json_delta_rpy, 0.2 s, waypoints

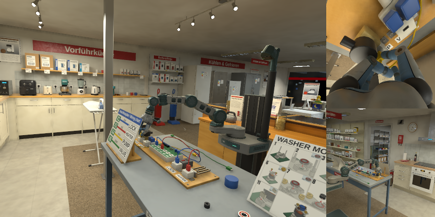R 793 -241 70, 31 -5 -95, 95 4 30, 13, tips 0 29 119, 14 0 153, 0 62 158, -19 0 156. Base. Camera 1295 1003 467, -47 -87 -15, -88 47 5

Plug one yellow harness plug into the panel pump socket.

{"arm": {"position": {"x": -0.9, "y": -1.4, "z": -11.4}, "rotation": {"roll": 0.7, "pitch": 0.2, "yaw": 0.3}, "grip": 0.09, "thumb": {"thumb_x": 0.0, "thumb_y": -0.7, "thumb_z": 2.6}, "index": {"index_x": -16.7, "index_y": 0.0, "index_z": -9.2}, "middle": {"middle_x": 0.0, "middle_y": 0.3, "middle_z": 0.0}, "ring": {"ring_x": 20.0, "ring_y": 0.0, "ring_z": -11.4}}, "base": {"forward": 0.1, "left": 0.0, "turn_left": 0.0}}
